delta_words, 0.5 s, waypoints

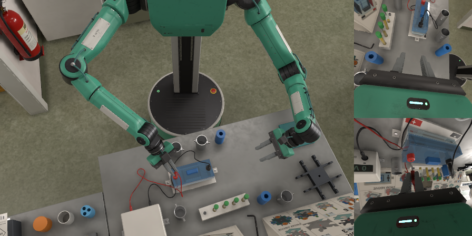R -41 1225 347, 49 70 -52, 73 0 69, 9. L 315 1174 406, -68 72 -17, -25 0 97, 40. Camera 1361, -2 90 44, 100 2 0

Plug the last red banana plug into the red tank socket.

R left 2 down 12 away 1 tipright 1 close 9 L right 0
